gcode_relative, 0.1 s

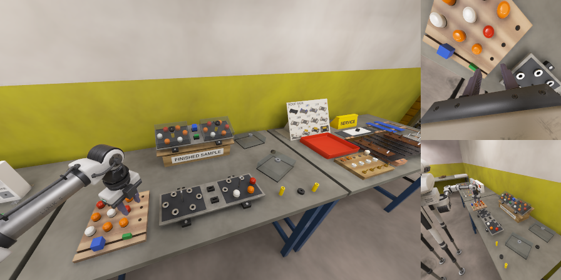R 629 160 111, 0 0 -100, 78 -63 0, 42. Base. Camera 256 -26 582, 81 -25 -53, -29 -96 0

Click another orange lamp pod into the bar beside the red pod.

G91 G1 X-0.2 Y12.2 Z-8.7 A0.0 B-0.1 C-0.2 S42.2
